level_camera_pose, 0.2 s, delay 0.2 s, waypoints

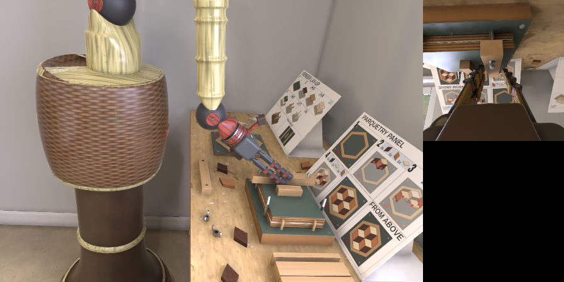R 249 453 774, 80 60 5, -7 1 100, 46. Base. Camera 556, 4 43 90, 100 -10 0
R562613444580560505493501600046 B500500500

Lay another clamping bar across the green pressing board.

R554599443580560505493501600060 B500499500
